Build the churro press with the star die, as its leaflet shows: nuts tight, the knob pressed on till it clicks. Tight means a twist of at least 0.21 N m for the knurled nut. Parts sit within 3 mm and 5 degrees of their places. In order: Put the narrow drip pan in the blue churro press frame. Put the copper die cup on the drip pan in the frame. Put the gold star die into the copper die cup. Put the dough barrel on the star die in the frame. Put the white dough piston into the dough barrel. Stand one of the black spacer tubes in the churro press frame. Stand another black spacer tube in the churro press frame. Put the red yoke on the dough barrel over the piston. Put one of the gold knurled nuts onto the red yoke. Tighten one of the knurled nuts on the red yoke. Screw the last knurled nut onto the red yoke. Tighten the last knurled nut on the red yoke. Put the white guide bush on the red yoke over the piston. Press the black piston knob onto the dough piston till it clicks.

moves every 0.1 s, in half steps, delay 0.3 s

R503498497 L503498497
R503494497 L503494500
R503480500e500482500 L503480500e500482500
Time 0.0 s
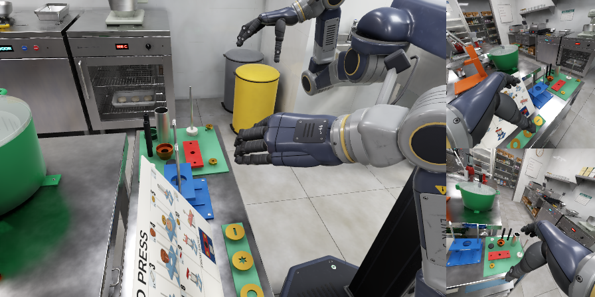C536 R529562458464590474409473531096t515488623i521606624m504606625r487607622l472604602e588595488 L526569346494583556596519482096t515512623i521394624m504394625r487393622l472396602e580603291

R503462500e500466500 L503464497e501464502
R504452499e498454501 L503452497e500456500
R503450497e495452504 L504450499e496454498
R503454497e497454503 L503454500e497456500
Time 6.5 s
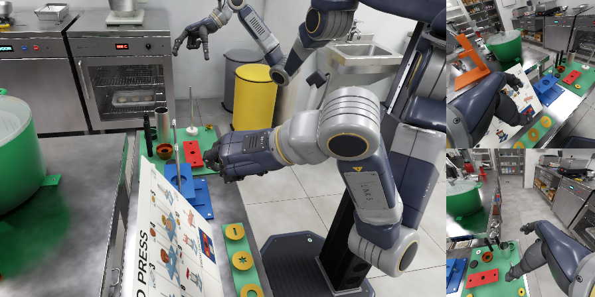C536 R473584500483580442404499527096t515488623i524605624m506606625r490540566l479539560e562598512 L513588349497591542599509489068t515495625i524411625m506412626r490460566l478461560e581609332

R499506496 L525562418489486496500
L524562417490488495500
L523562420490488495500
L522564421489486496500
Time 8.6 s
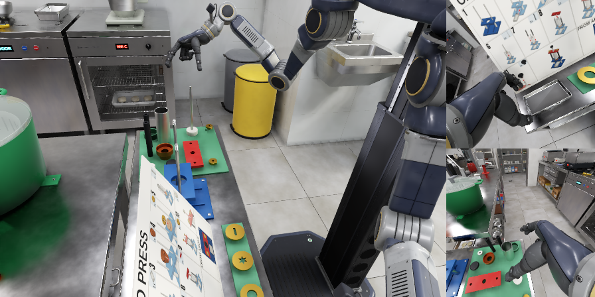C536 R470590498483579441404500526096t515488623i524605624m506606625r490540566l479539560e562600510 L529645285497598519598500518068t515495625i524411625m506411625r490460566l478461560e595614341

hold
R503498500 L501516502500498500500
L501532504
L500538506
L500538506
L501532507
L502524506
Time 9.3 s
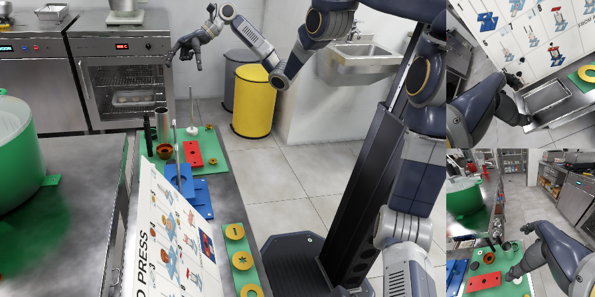C536 R470590498483579441404500526096t515488623i524605624m506606625r490540566l479539560e562600510 L529649286497598519598499519068t515495625i524411625m506411625r490460566l478461560e595614342

L501512502498500501500
hold
hold
Lt500496500i500505500m500505500
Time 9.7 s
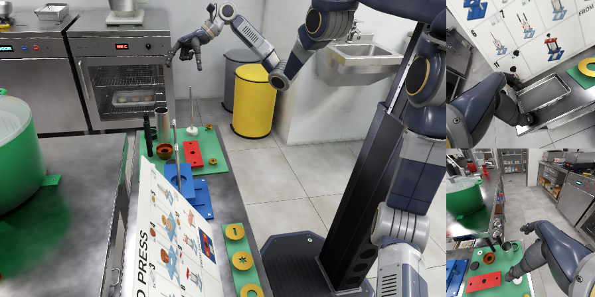C536 R470590498483579441404500526096t515488623i524605624m506606625r490540566l479539560e562600510 L529656287497598519598500519068t515495625i524411625m506412625r490460566l478461560e595615345

hold
hold
Lt500496500i500505500m500505500
Li500505500m500505500
Lt500497500i500505500m500505500
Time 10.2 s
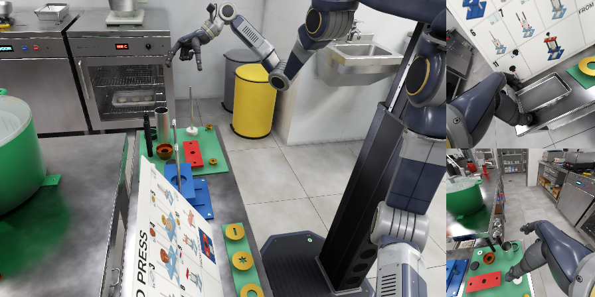C536 R470590498483579441404500526096t515488623i524605624m506606625r490540566l479539560e562600510 L529656287496598518598500519062t515492625i524416625m506415625r490460566l478461560e595615345

Lt500501500i500501500m500505500
hold
Lt500496500i500502500m500501500
Lt501485499i499507499m500504499r500500498l501500498
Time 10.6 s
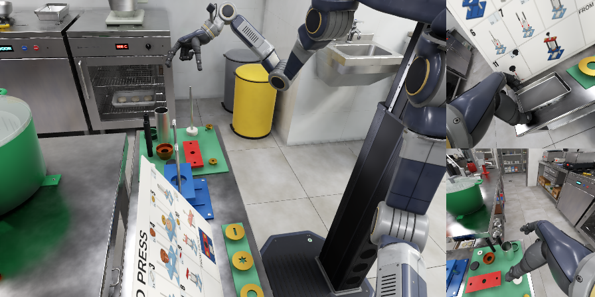C536 R470590498483579441404500526096t515488623i524605624m506606625r490540566l479539560e562600510 L529656287496598518598500519056t515492625i524420626m506420625r490460566l478461560e595615345

Lt501476497i499511498m500508498r500500497
Lt501476496i499511498m500510498l501500497
L501492502t502476496i499513498m499512498r500500497l501500497
L501476502r500500497
L502466499i499514498r500500497l500500498
L502464499r500500497l500500498
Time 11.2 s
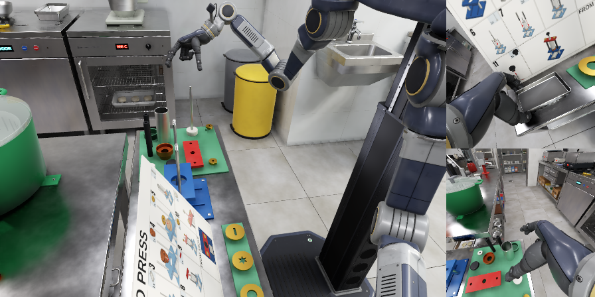C536 R470590498483579441404500526096t515488623i524605624m506606625r490540566l479539560e562600510 L529656287497598519598500519052t515488624i524421625m506420625r490460563l479461557e595615345

L502472499
Lr500499497l500499498
hold
hold
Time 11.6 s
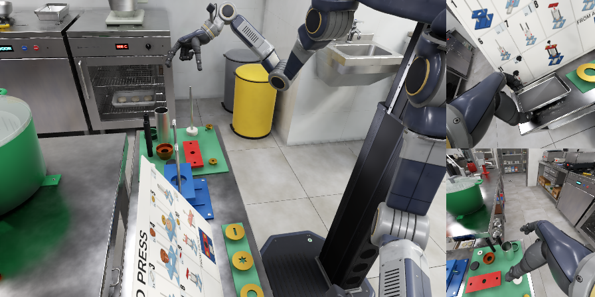C536 R470590498483579441404500526096t515488623i524605624m506606625r490540566l479539560e562600510 L529649287497598518598500519052t515488624i524421625m506421625r490460560l479461554e595615344

L490484513501496502500t501476496r499499498l500499498
L479468528501494502500
L468452546500492500500
L458438559500488500500r500498499l500499499
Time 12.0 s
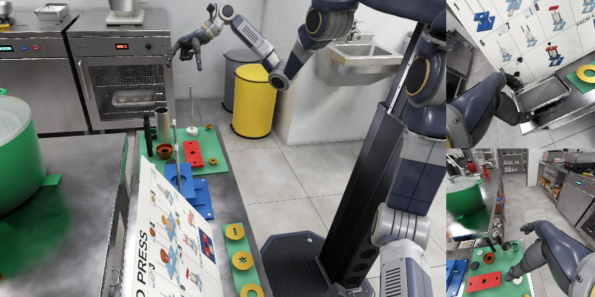C536 R470590498483579441404500526096t515488623i524605624m506606625r490540566l479539560e562600510 L528648288496598519598500520052t515488624i524421625m506421625r490459557l479460552e595615344

L454430563501486502500
L454430566501486502500
L455434570500484500500
L460438576502480499500
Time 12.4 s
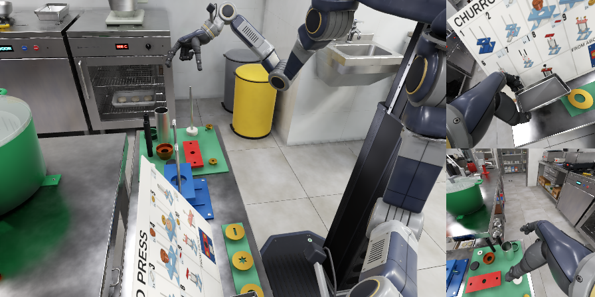C536 R470590498483579441404500526096t515488623i524605624m506606625r490540566l479539560e562600510 L519635300494598518596501528052t515488624i524421625m506421625r490457556l478458551e594616348

L466444584504476499500
L472452590503474497500
L483462597505470496500
L491474600506468495500
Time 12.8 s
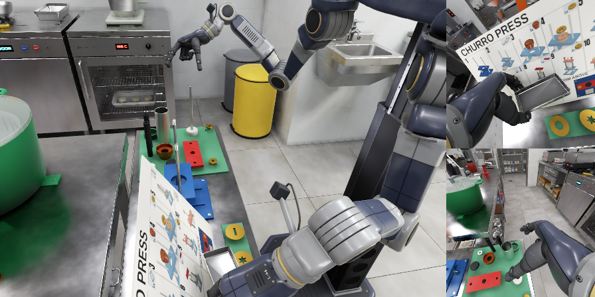C536 R470590498483579441404500526096t515488623i524605624m506606625r490540566l479539560e562600510 L510622317492598518591500542052t515488624i524421625m506421625r490457556l478458550e592616349

L501486602505466493500e492498499
L508496601505464493500e490498498
L514508599505462496500
L518518598503464497500
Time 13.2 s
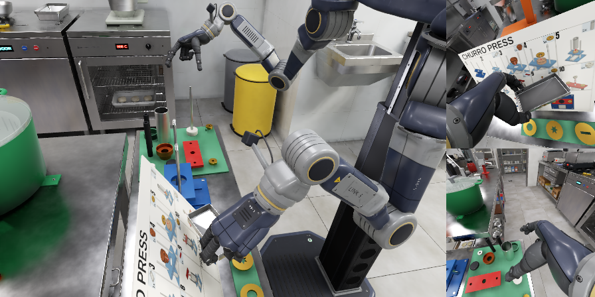C536 R470590498483579441404500526096t515488623i524605624m506606625r490540566l479539560e562600510 L507616339492598518578495563052t515488624i524421625m506421625r490457556l478458550e591616350

L524528598502464499500
L527536596500464500500
L530542593498464501500
L530542587497466503500
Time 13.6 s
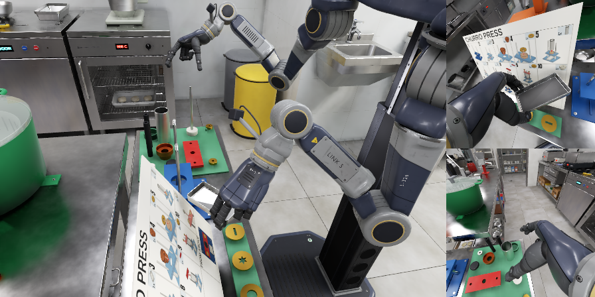C536 R470590498483579441404500526096t515488623i524605624m506606625r490540566l479539560e562600510 L510620361489598517557492582052t515488624i524421625m506421625r490457556l478458550e589616353

L522530563498476501500e481500521
L514518535500484500500e501504536
L511514525502490499500e511504538
L510514523500492500500e513502534
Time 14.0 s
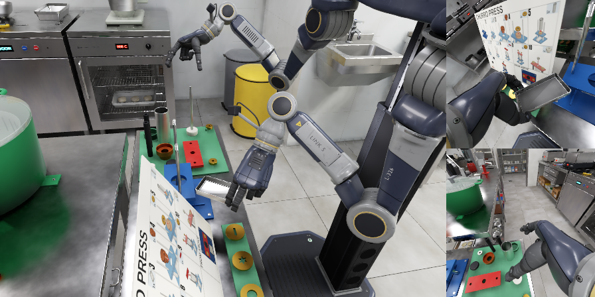C536 R470590498483579441404500526096t515488623i524605624m506606625r490540566l479539560e562600510 L516628380484598511536495593052t515488624i524421625m506421625r490457556l478458550e586616356

L510514523498492501500e512500532
L511512525498490501500e512500532
L511512525500490500500e510500533
L510516531498488501500e510498539
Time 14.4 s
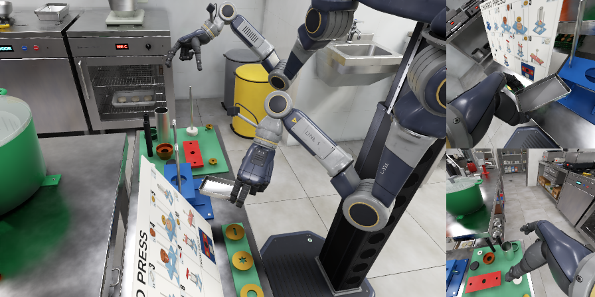C536 R470590498483579441404500526096t515488623i524605624m506606625r490540566l479539560e562600510 L517631385484598509529496596052t515488624i524421625m506421625r490457556l478458550e588616363

L507522539498484501500e508496549
L506526544498482501500e503492553
L502526546498480501500e499490554
L486532549497474503500e482484562
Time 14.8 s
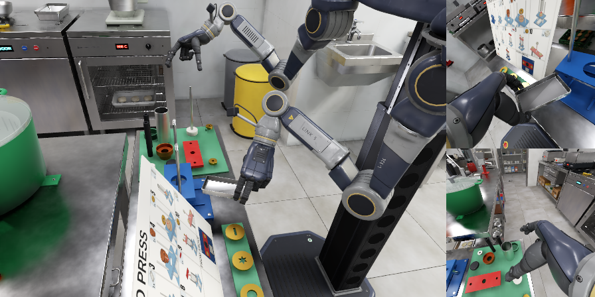C536 R470590498483579441404500526096t515488623i524605624m506606625r490540566l479539560e562600510 L519635392482598506519497598052t515488624i524421625m506421625r490457556l478458550e590616372

L469536550498470504500e468476570
L453530537500472503500
L444524524500476503500
L441518511500482503500
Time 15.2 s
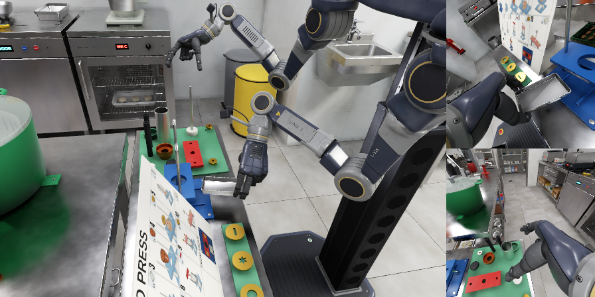C536 R470590498483579441404500526096t515488623i524605624m506606625r490540566l479539560e562600510 L515643403480598500500500600052t515488624i524421625m506421625r490457556l478458550e587612386

L444512503501486502500
L455508499501490502500
L469504500500492503500
L486500499
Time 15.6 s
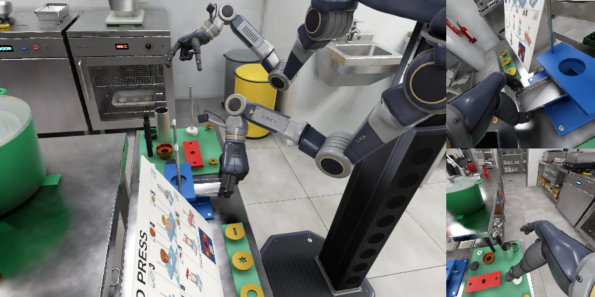C536 R469590498483579441404500526096t515488623i524605624m506606625r490540566l479539560e562600510 L502648406480598497484500599052t514488624i524421625m506421625r490457556l478458550e576605396

hold
hold
hold
hold
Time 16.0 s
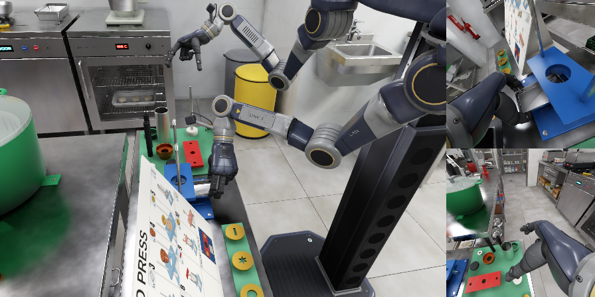C536 R470590498483579441404500526096t515488623i524605624m506606625r490540566l479539560e562600510 L498648406479598496480500598052t514488624i524421625m506421625r490457556l478458550e572603398

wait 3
L504498499
hold
hold
L502500499
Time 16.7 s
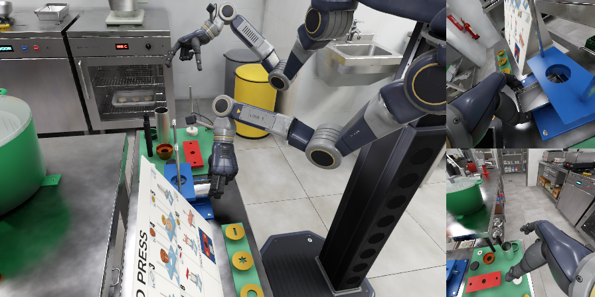C536 R470590498483579441404500526096t515488623i524605624m506606625r490540566l479539560e562600510 L498648406479598496481500598052t514488624i524421625m506421625r490457556l478458550e572603398

L497506497500498497500
L495512497
L490514498500498497500
L489512496
L488506495
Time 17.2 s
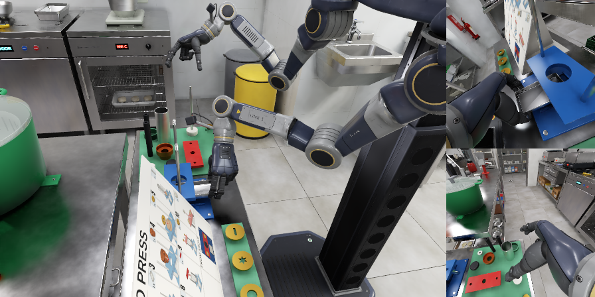C536 R470590498483579441404500526096t515488623i524605624m506606625r490540566l479539560e562600510 L498649406480598496480500598052t514488624i524421625m506421625r490457556l478458550e571602398

L485502495
L485500495
L486500496
hold
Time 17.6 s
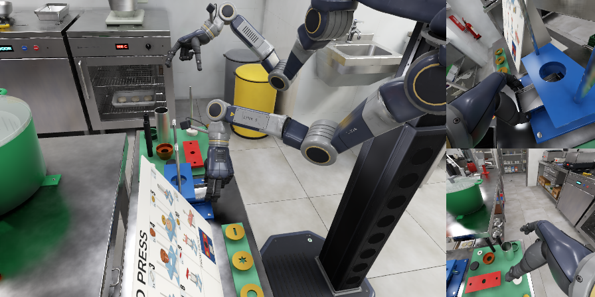C536 R470590498483579441404500526096t515488623i524605624m506606625r490540566l479539560e562600510 L495652406481598495479501598052t514488624i524421625m506421625r490457556l478458550e567600399

hold
Lt503476496i498513498m500512497
hold
Rt500504501i500493501m500496500 Lt502481498i499510499m500509498
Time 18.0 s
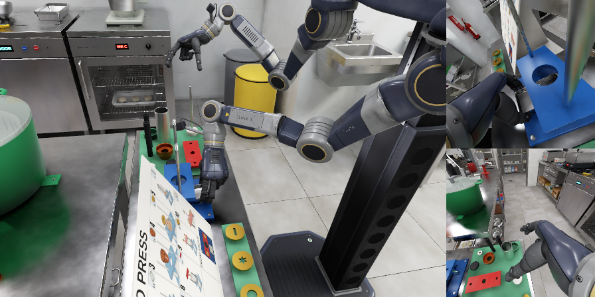C536 R469590498483579441404500526096t515488623i524605624m506606625r490540566l479539560e562600510 L492652405481598495479501598052t514488624i524421625m506421625r490457556l478458550e566599399

Rt500512501i500485501m500488500 Lt500494500i500503500m500503500
Rt500511501m500488500 Lt499501500i501499500m500499500
Rt500511500i500496500m500489500 Lt499502500i501498500m500498500
Rt500505500i500498500m500495500 Lt499503500i500497500m500497500
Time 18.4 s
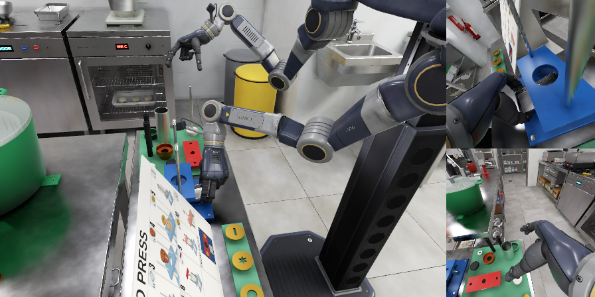C536 R470590498483579441404500526096t515488623i524604625m506606625r490540566l479539560e562600510 L492652405481598496479501598052t515489624i523421625m506421625r490457556l478458550e566599399

Ri500498500m500499500 Lt500504500i500496500m500496500
Rt500508501i500494500m500497500r500500499l500500498 Lt500505500i500494500m500494500r500502504l500501504
Rt500501500i500499500m500499500r500500501l500500499 Lt500502500i500495500l500501503
Ri500501500r500500501l501500500 Lr500502507l501502506
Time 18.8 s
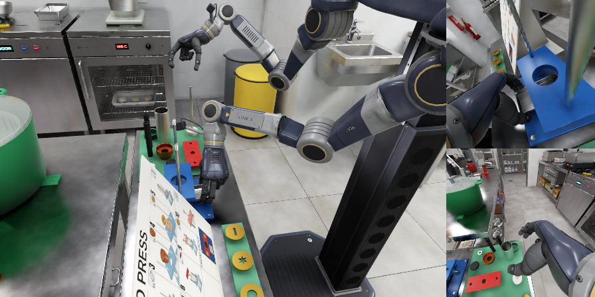C536 R470590498483579441404500526074t515502624i524592626m506592625r490540566l479539560e562600510 L492652405481598495479501598058t515492625i524418625m506418625r490457556l478458550e566599399

Rr500500501l500500501 Lr500500504l501501502
R502500496 Lr500500502l501502503
R500508482503504497500 Lr500500502l501501503
R496518461506510495500
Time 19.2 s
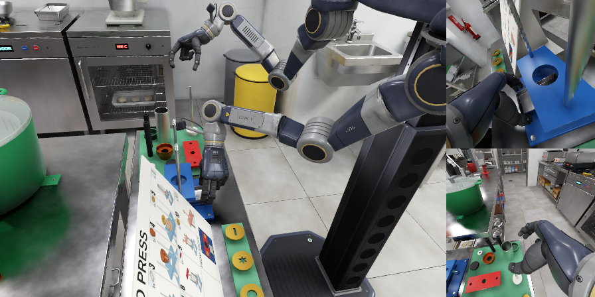C536 R470590498483579441404500526070t515504624i524589626m506590625r490540566l479539559e562600510 L492652405481598496479501598067t515495625i524413625m506413625r490459561l478460555e566599399

R493530440512516492500e502516477 Lr500500502
R492540423515520490500e497518471 L503496497r500500502l500500501
R491544416518524490500e487518466 L513482497
R490546414518526490500e480516467 L523468496501502502500r500501501
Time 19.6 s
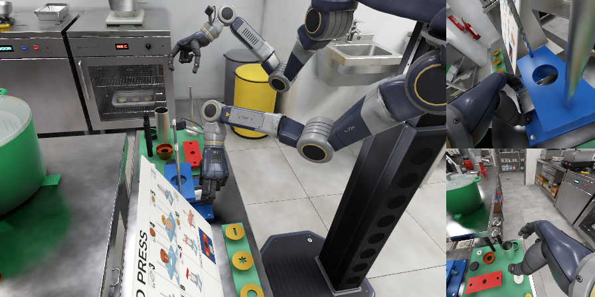C536 R468593493483581444405501532072t515504624i524590626m506591625r490540567l478539560e562603506 L492652405481598495479501598066t515494625i524413625m506413625r490459564l479461558e566599399

R490548414518526490500e471510469 L526458488504510505500r500501501
R489550417519526489500 L526454478505520509500
R486554420519526489500 L520456462506526510500
R482560426518526490500 L515458447508530512500
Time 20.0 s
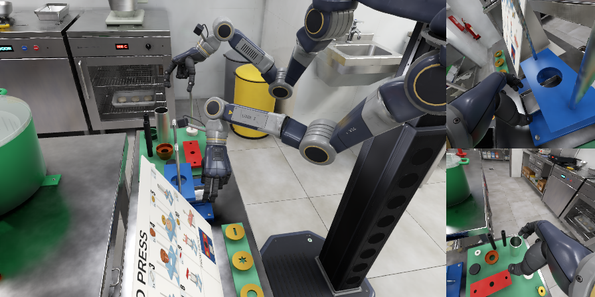C536 R466604475481589459413504549072t515504624i524590626m506591625r490540567l478539560e558606499 L495647405480598497481499598066t515494625i524413625m506413625r490460566l479462559e571603397

R476568439518526490500 L510462438509532513500
R475574456519524489500e448486473 L508466435507532515500
R478574477516522489500e458486478 L508468435506532513500
R482566494512520492500e470492481 L511470436508530512500
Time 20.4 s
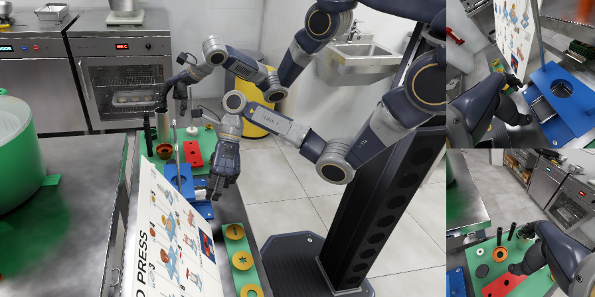C536 R462617459483595475424503565072t515503624i524590626m506591625r490540567l478539560e547605492 L498638396472596507502493600066t515494625i524413625m506413625r490460566l479461559e582612385

R489550499509514495500 L512472434509530513500
R494534500506506498500 L512474431507532515500
R497516500 L515476432507532515500
R502504499500500500500 L517476433509530513500
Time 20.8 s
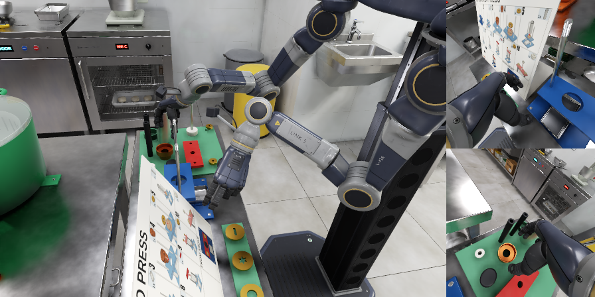C536 R457633455487598488436501577072t515503624i524590626m506591625r490540567l478539560e540603487 L500631382467592520527489596066t515494625i524413625m506413625r490460566l479461559e592616370

L519476433509530513500
L519478433509532513500
L522480434509532513500
L525480437507532515500e547488478
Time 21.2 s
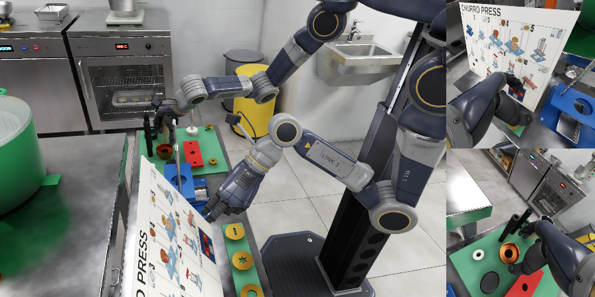C536 R456637455488599490437500578072t515503624i524590626m506591625r490540567l478539560e540604487 L503625368464587535551487585066t515494625i524413625m506413625r490460566l479461559e604616357

L528480437507532515500e536490487
L529480438509532513500e518494503
L530480440509530513500e496502517
L530482443509530513500e468510530
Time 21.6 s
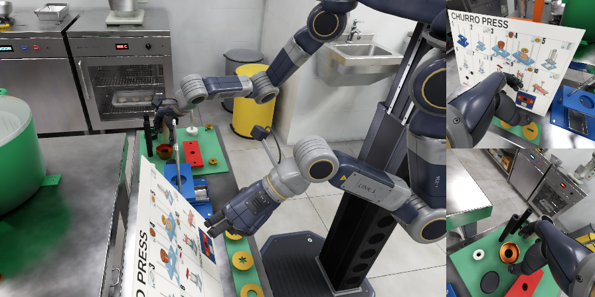C536 R456637455488599490437500578072t515503624i524590626m506591625r490540567l478539560e540604487 L508621354466581548571489569066t515494625i524413625m506413625r490460566l479461559e615614353

L528484455506526510500e441516542
L522488468504520507500e401516566
L520494475505516506500e362506584
L522496479505516506500e354490567
